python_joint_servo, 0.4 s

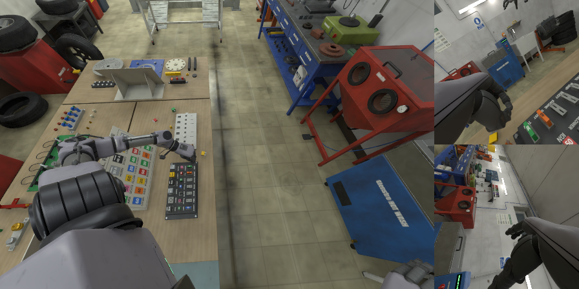R joints -11 52 135 154 46 -163, 509 -376 1269, 72 -62 -30, 67 53 52, 96, tips 15 -12 123, 26 105 124, 5 106 125, -16 106 122, -40 102 103. L joints -31 58 98 114 -40 -78, 297 406 953, 8 -24 -97, -67 71 -24, 0, tips 13 -42 119, 21 -49 120, 5 -45 63, -12 -43 56, -28 -40 51. Torso joints 667. Base. Camera 201 51 1763, 31 38 -87, 78 -63 0
right.servo_j([-0.199, 0.899, 2.351, 2.692, 0.805, -2.846])
right.gripper.move(0.096)
right.move_thumb(0.015, -0.012, 0.123)
right.move_index(0.026, 0.105, 0.124)
right.move_middle(0.005, 0.106, 0.125)
right.move_ring(-0.016, 0.106, 0.122)
right.move_little(-0.040, 0.102, 0.103)
left.servo_j([-0.539, 1.009, 1.712, 1.991, -0.694, -1.359])
left.gripper.move(0.000)
left.move_thumb(0.013, -0.042, 0.119)
left.move_index(0.021, -0.049, 0.120)
left.move_middle(0.005, -0.045, 0.063)
left.move_ring(-0.012, -0.043, 0.056)
left.move_little(-0.028, -0.040, 0.051)
torso.move(0.667)
base.move(0.000, 0.000, 0.000)

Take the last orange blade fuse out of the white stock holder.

right.servo_j([-0.198, 0.897, 2.350, 2.693, 0.804, -2.848])
left.servo_j([-0.576, 0.986, 1.805, 1.914, -0.733, -1.102])
left.gripper.move(0.001)
left.move_thumb(0.015, -0.036, 0.124)
left.move_index(0.021, -0.057, 0.126)
left.move_middle(0.005, -0.044, 0.075)
left.move_ring(-0.012, -0.040, 0.066)
left.move_little(-0.027, -0.037, 0.059)
